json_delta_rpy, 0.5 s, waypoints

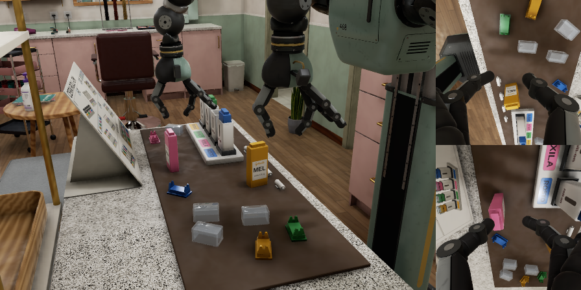R 610 -73 925, -1 0 -100, -100 -7 1, 38, tips 0 -29 145, 23 102 129, 0 27 146, -23 100 132. L 453 280 975, -1 0 -100, 98 -18 -1, 38, tips 0 29 145, 23 -102 130, 0 -27 147, -23 -100 132. Base. Camera 764 953 1231, -24 -90 -37, -96 26 -3

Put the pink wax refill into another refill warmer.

{"right": {"position": {"x": 20.2, "y": 24.3, "z": -14.3}, "rotation": {"roll": -0.1, "pitch": -0.9, "yaw": 0.6}, "thumb": {"thumb_x": 0.0, "thumb_y": 0.2, "thumb_z": -0.1}, "index": {"index_x": 0.0, "index_y": 0.1, "index_z": -0.1}, "middle": {"middle_x": 0.0, "middle_y": -0.2, "middle_z": 0.0}, "ring": {"ring_x": 0.0, "ring_y": 3.7, "ring_z": -3.7}}, "left": {"position": {"x": -0.3, "y": -0.1, "z": 0.2}, "thumb": {"thumb_x": 0.0, "thumb_y": -0.1, "thumb_z": 0.1}, "index": {"index_x": 0.0, "index_y": 0.3, "index_z": 0.1}, "middle": {"middle_x": 0.0, "middle_y": 0.1, "middle_z": 0.1}, "ring": {"ring_x": 0.0, "ring_y": -4.3, "ring_z": -4.2}}}
